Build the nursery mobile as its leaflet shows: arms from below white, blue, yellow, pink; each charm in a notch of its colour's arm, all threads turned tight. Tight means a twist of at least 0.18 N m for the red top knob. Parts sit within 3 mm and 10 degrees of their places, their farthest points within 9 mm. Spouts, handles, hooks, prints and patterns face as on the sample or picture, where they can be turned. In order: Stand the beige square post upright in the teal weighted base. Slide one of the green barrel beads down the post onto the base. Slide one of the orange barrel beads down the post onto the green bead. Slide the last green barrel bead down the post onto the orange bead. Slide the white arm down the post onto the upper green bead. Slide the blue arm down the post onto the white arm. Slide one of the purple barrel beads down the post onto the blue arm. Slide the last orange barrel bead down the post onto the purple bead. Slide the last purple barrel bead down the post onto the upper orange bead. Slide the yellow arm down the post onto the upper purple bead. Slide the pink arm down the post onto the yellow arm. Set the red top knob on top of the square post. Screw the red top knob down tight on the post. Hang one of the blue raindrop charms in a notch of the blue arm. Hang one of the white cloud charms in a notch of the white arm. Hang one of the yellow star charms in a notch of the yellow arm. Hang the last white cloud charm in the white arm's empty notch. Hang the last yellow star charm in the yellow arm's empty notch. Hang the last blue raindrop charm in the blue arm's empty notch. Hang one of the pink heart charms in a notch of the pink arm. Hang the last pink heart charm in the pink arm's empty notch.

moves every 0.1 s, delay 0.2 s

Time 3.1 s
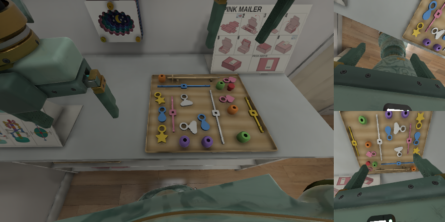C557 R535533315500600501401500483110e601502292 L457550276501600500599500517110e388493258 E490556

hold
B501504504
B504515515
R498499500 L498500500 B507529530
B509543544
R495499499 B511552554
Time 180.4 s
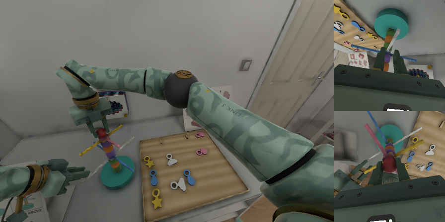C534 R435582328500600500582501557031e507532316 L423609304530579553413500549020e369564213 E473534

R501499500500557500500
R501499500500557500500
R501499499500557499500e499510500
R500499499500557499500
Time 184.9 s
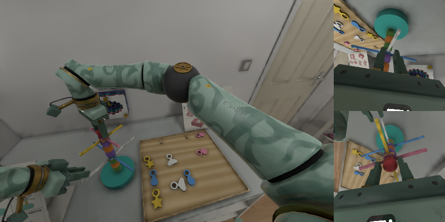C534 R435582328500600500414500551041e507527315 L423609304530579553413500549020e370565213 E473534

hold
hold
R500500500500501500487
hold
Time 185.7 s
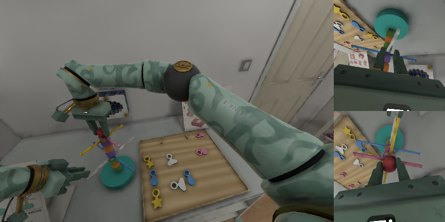C534 R435582328499600500401499512031e507526315 L423609304530579553413500549020e370565213 E473534

R500499499500551500500
R501499499500556500500
R501499499500557500500
R501499500500557499500
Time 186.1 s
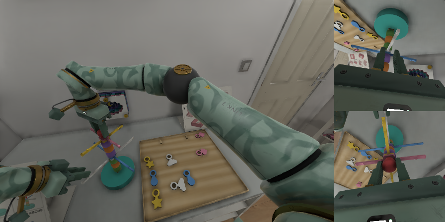C534 R435583328499600500421499561031e507529316 L423610304530579554413500549020e370565214 E473534

R501499499500557499500e498508501
R500499499500557500500
R500499499500557500500
R501499499500558500500
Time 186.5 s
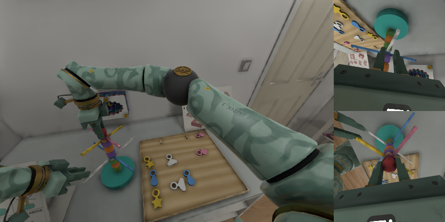C534 R435582328500600500492500600031e507531316 L423609304530579553413500549020e370565214 E473534

R501499499500558500500
R501499499500557500500
R500499500500557499500
R500499499500557499500
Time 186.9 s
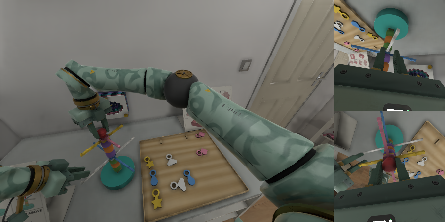C534 R435582328499600500569501572031e508533317 L423609304530579554413500549020e370565213 E473534

R501499499500557499500
R501499499500557500500
R501499499500557500500
R501499499500557499500
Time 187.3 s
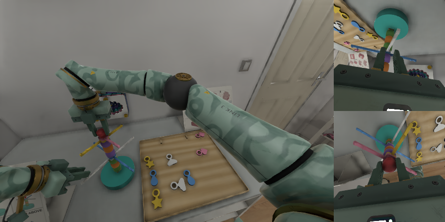C534 R435582328499600500600501498031e507535317 L423609304530579553413500549020e370565213 E473534

R501499499500557499500
R501499499500557499500e499509500
R501499499500557500500
R500499499500557500500
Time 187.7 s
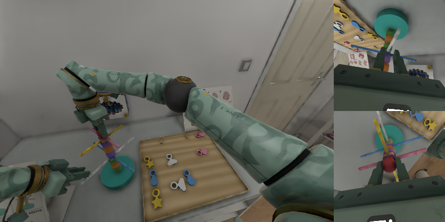C534 R435582328499600500573500432031e507536317 L423609304530579553413500549020e370565213 E473534

R500499499500557500500
R500499499500557500500
R501499500500545500500
R501499500500523500500
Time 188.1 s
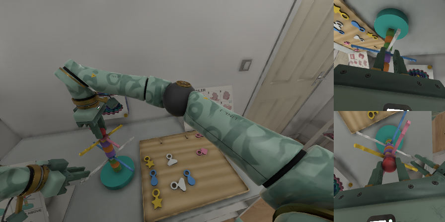C534 R435582328500600500498500400031e507539317 L423609304530579553413500549020e370564213 E473534

hold
R500499499500501500500
hold
R500499500500500500510 L499502500500502500500
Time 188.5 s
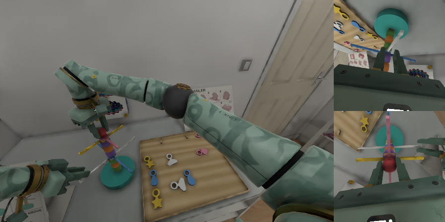C534 R435582328500600500459500409031e506541317 L423609304530579553413500549020e370564213 E473534

L496507502500504500500
R501499500500488500500 L494510504500506500500
R501499500500466500500 L494512505500507500500
R501499500500449500500 L497512505500505500500
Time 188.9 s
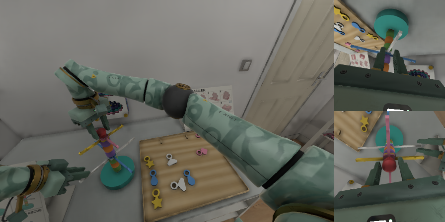C534 R435582328500600500459500409041e506540317 L422610304531579553414500551020e370565213 E473534

R501499500500444500500 L500512505
R500499499500443500500 L503511505500501501500
R500499499500443500500e500496499 L504510505
R500500499499443500500 L505510504
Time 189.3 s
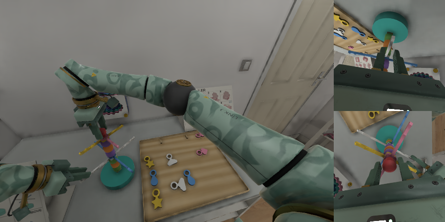C534 R435582328500600500521500402041e507538317 L421615306535579550418500557020e371567215 E473534

R501500499499443500500 L504510504
R501500500500443500500 L503508503
R500499500500443500500 L501503502
R500499500500443500500
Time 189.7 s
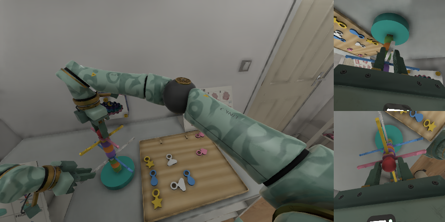C534 R435583328500600500591500459041e507535317 L422621309535580550418500558020e372570218 E473534

R501499499500443501500
R501499500500443501500
R501499500500443500500
R500499499500443500500
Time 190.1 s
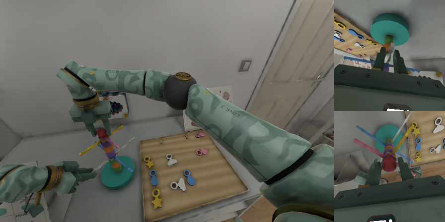C534 R435582328500600500595500530041e507533317 L422622309535579550418500558020e372570218 E473534

R500499499500443500500
R500500499500443500500e501500500
R500500500500443500500
R500500500499443500500
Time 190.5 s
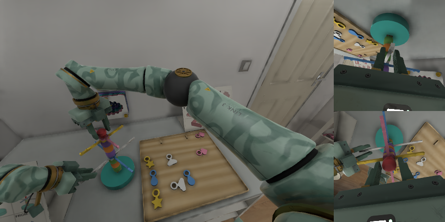C534 R435582328500600500532500595041e507530316 L422622309535579550418500558020e372570218 E473534

R500498500499443500500
R501499499500443500500
R501499499500443501500
R501500500500443501500 L500500500500500500480
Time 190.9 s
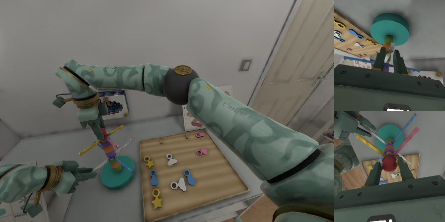C534 R435582328500600500451500587041e507528315 L423621309535579550418500558020e372570218 E473534

R501500500500443500500
R500499500500455500500
R500499500500477500500
hold
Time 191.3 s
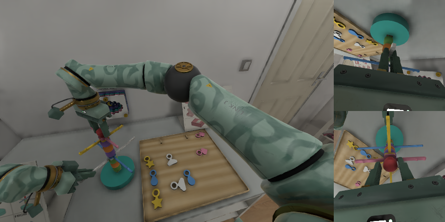C534 R435582328500600500403499523041e508527315 L422621309535579550418500558006e372570218 E473534

hold
R500499499500501500487
hold
hold
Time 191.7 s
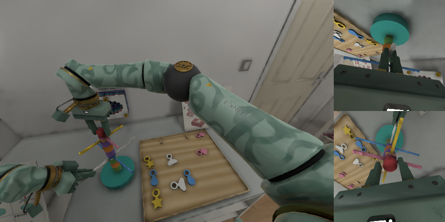C534 R435582328499600500401499512041e508526315 L422621309535579550418500558006e372570218 E473534

R501500500500500500495
R501500500500513500500
R501500500500535500500
R500500500500551500500
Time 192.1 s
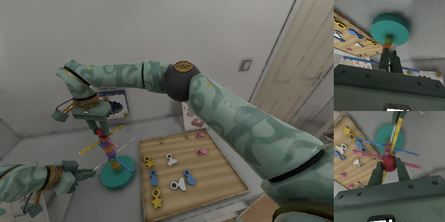C534 R435582328499600500401499512031e507526315 L422621309535579550418500558006e372570218 E473534

R500500500500556499500
R501500500500557499500e500507501
R501500500500558500500
R501500499500558500500
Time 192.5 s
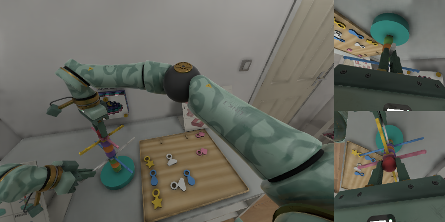C534 R435582328500600500427500569030e507527315 L422621309535580549418500558006e372570218 E473534

R501500499500558500500
R501500499500557500500
R500499500500558500500
R500499500500558499500
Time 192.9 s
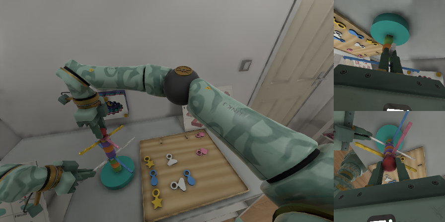C534 R435582328499600500513500599030e508530316 L422621309535579550419500558006e372570218 E473534

R500499500500558499500
R500499499501558500500
R501499499501558500500e501508502
R501499499500558500500
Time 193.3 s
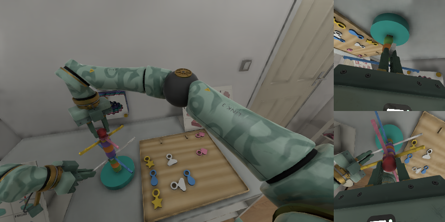C534 R435582328500600500582500557031e507532316 L422621309535579549419500558006e372570218 E473534

R500499500500558500500 L501499500
R500499500500558500500
R500499499500558500500
R501500499500558500500
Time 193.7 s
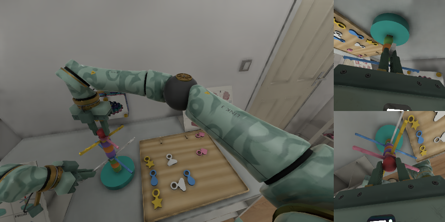C534 R435582328500600500599500488031e507534317 L422621309535580549419500558006e372570218 E473534

R501500499500558500500
R501500499500558500500
R500500500500559499500
R500500499500559499500e496510498
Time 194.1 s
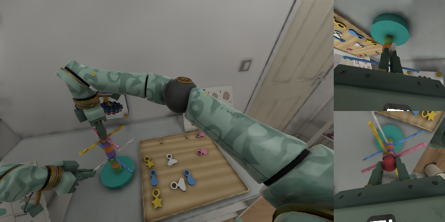C534 R435582328499600500558500419031e507537317 L422621309535580549418500558006e372570218 E473534

R500499500500558500500
R501500500500545500500
R501500500500524500500
hold
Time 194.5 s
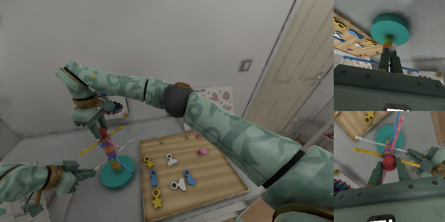C534 R435582328500600500478500402032e507540317 L423621309535580549419500558006e373570218 E473534

hold
hold
R500500499500501500513
hold
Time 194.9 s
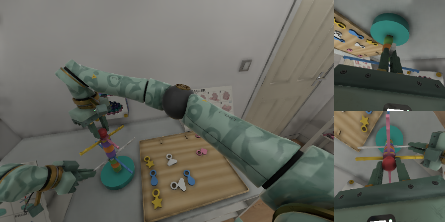C534 R435582328500600500459500409031e506541317 L423621309535580549419500558006e372570218 E473534

hold
R501499500 L500499500500500500500
hold
hold
hold
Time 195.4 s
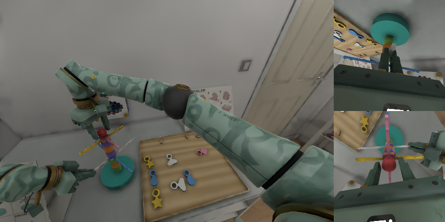C534 R435582328500600500458500409044e506541317 L422621309535580549418500558006e372570218 E473534

hold
hold
R500501500
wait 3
L501499499500499500500
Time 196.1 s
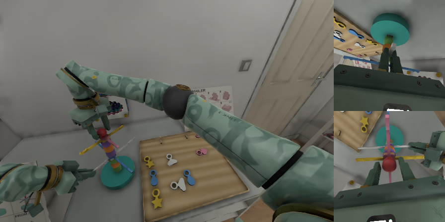C534 R435582328500600500458500409044e506541317 L422621309535580549418500558006e372570218 E473534

hold
L501499499501499500500
L501499499501498500500
L501499499
L501499499500499500500
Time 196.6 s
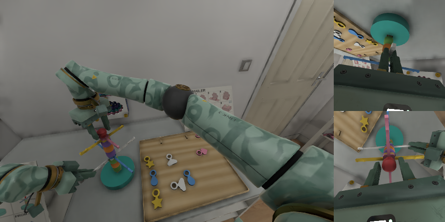C534 R435582328500600500458500409044e506541317 L423621309534580550418500557006e372570218 E473534

L501499499500498500500
hold
L501499499
L501499499500498500500
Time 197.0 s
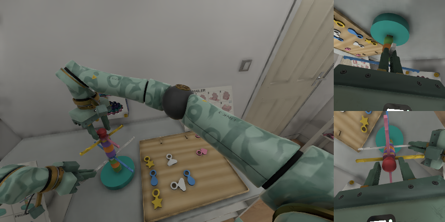C534 R435582328500600500458500409044e506541317 L423621309533580550416500555006e372570218 E473534

hold
L501499499501498500500
hold
L501499499500498500500
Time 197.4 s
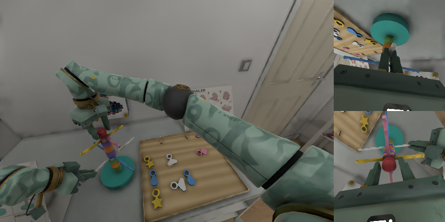C534 R435582328500600500458500409044e506541317 L423621309532580551415500553006e372570218 E473534

L501499499
hold
L501499498501498500500
hold
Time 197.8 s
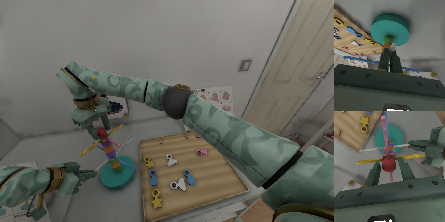C534 R435582328500600500458500409044e506541317 L424621308531580552414500551006e373571218 E473534

hold
L500499500500500500516
hold
hold
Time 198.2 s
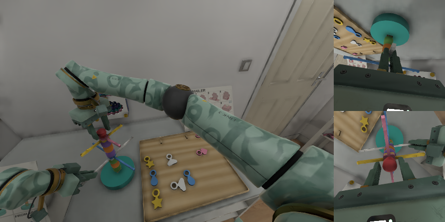C534 R435582328500600500458500409044e506541317 L424621308530579553413500550006e373571217 E473534

hold
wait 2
R500488499 L497491494
R502478499500499500500 L495483490
R514478498500496501500 L494479488
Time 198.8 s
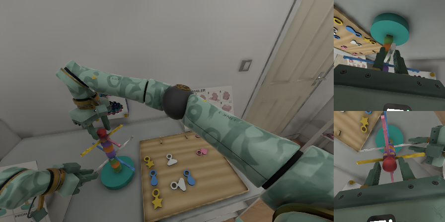C534 R435582328500600500458500409044e506541317 L424621308530579553413500550022e373571217 E473534

R530487498500493503500 L495482489
R543500499500489504500 L498489495
R550511498500487504540 L500496499
R550520497500487504540
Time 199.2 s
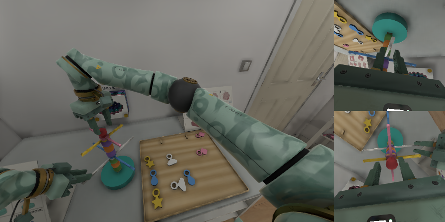C534 R443575328497600500465499406044e519539324 L421613304530579553413500549022e370566213 E473534

R548525496500488504540
R544532496499489503511
R541538496499489502500
R539540497500490502500
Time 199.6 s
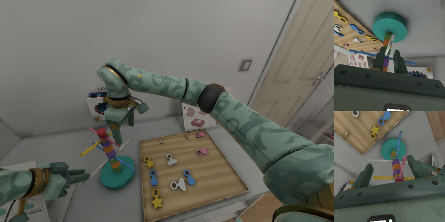C534 R461582327491600500481499402084e536547330 L421613304530579553413500549022e370566212 E473534

R538540497500490503500
R539538497499490503500
R540537497499490503500
R540536497500490503500
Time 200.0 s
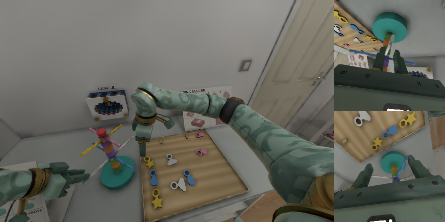C534 R477599326487599499496498400085e556559330 L421613304530579553413500549022e370566212 E473534

R541535496500489503500
R542534496500489503500
R542533497500489503500
R543532497500489504500
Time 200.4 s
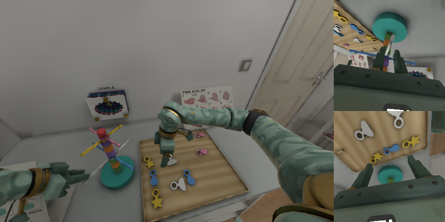C534 R494614325482598496511498401085e577567324 L421613304530579553413500549022e370566212 E473534

R543531496500489504500
R541529497500490503500
R536525497500491503500
R528519498500493502500
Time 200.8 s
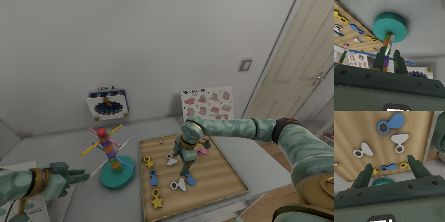C534 R514630324477597493529500404085e599567311 L421613304530579553413500549022e370566213 E473534

R519513499500495501500
R510507499
R504502499500499500500
R500500500
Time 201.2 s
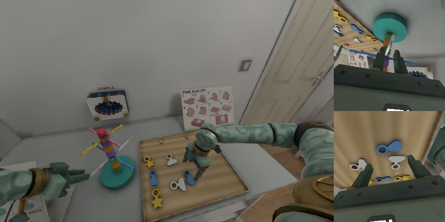C534 R525638323475596491538501408085e605565306 L421613304530579553413500549022e370566213 E473534

hold
hold
hold
hold
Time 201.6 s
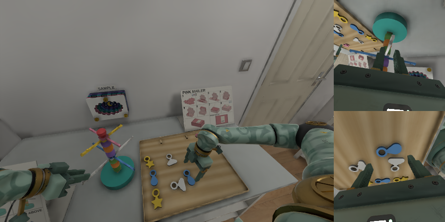C534 R525638323475596490538501408085e605565306 L421613304530579553413500549022e370566213 E473534

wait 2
R499510499
R498521498
R497527497
R497527498
R498522498
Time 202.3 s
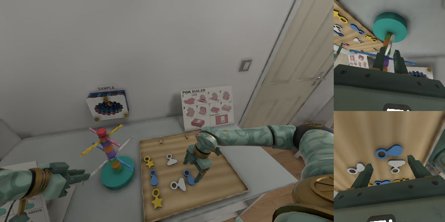C534 R525644323476596490538500408085e604569306 L421613304530579553413500549022e370566213 E473534

R499516499
R500508499
hold
hold
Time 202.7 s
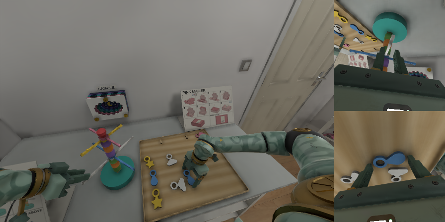C534 R524652322476596490538500408085e602572306 L421613304530579553413500549022e370566213 E473534

R500500500500500500460
R500500500500500500460
R500500500500500500460
R500500500500500500490
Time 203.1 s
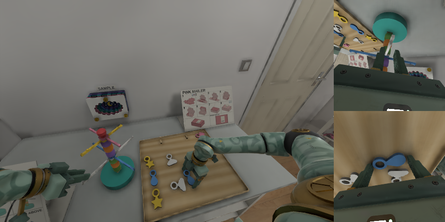C534 R524653322476596490538500408076e602572306 L421613304530579553413500549022e370566213 E473534

R500500500500500500490
R500500500500500500490
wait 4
R500488500 L506493498497500499503
R497475500501499501500 L514485496494500498500
R488464502503498505500 L523477494492500497500
R478459503506496509500 L528472493490500496500
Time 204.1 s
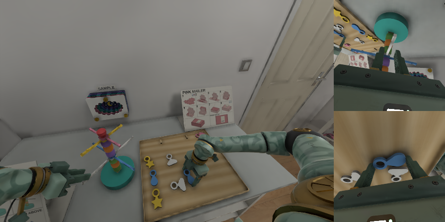C534 R523648322475596491539501408075e603570306 L424610303531581550413503549025e370565215 E473534

R469456504508494512500 L529466498488500495500
R464456505509493514500 L527461506487500495500
R461455506510493515500 L525460514487500495500
R461455506510493516500 L523461519487500494500
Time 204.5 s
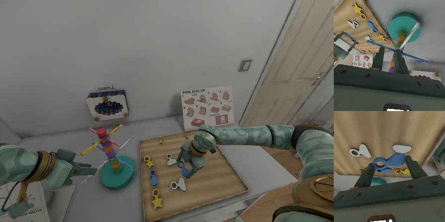C534 R513632324463593498544515411075e603567307 L434599302536585538413515547025e371561223 E473534

R462454505510494516500 L522462523486500494500
R462454505510493516500e490498509 L522463526486500494500
R462454505510493515500 L522465528487500495500
R462454505510493515500 L521468529487500495500
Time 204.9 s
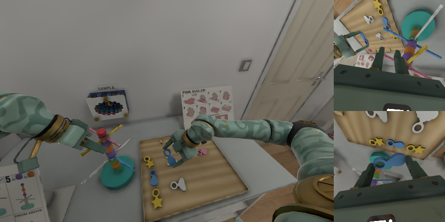C534 R495610327441580507546541421075e600566311 L444580312543588519415533541025e381549245 E473534

R462453505510493516500 L518472527488500495500
R462453505510493516500 L515477525489500495500
R462453504510494516500 L512482520492500496500
R463454504511494515500e477502512 L508488514494499498500
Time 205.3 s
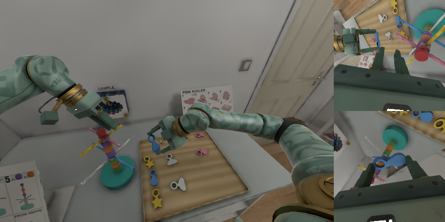C534 R479590329424564511542561433075e592568316 L452568324550587502418546534025e396539260 E473534

R466457503510494514500e478501511 L504493507497499499500
R470461502508494513500e479503509
R477471501506496510500e483503507
R485480501505498507500
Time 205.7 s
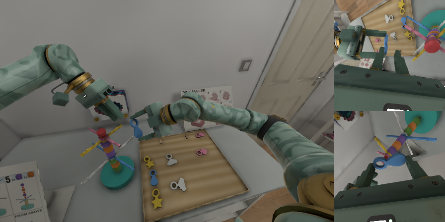C534 R466574330413548512535576445075e585569320 L455565328552585497419550531025e403535264 E473534

R493489501
hold
hold
R500500499
